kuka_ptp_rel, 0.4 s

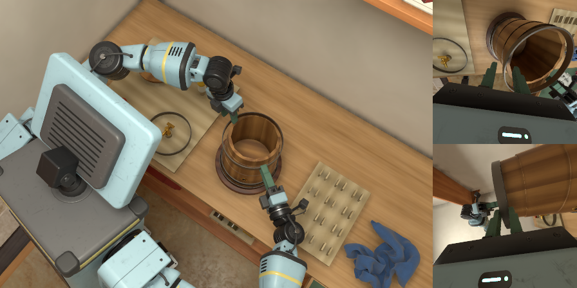R joints 88 81 -89 108 11 37 -23, 477 -276 1135, 46 89 0, 0 0 -100, 18. L joints 123 0 -98 61 117 -80 60, 523 -81 1163, 2 -24 -97, 1 -97 24, 34. Torso joints 491. Base. Camera 108 -437 2292, 26 26 -93, 71 -70 0

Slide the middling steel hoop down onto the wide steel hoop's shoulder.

R: PTP_REL {A1 0.07, A2 0.12, A3 0.02, A4 0.01, A5 0.02, A6 0.12, A7 0.01}
R: GRIP(0.0)
L: PTP_REL {A1 -11.42, A2 18.69, A3 7.88, A4 20.04, A5 1.59, A6 25.49, A7 -3.43}
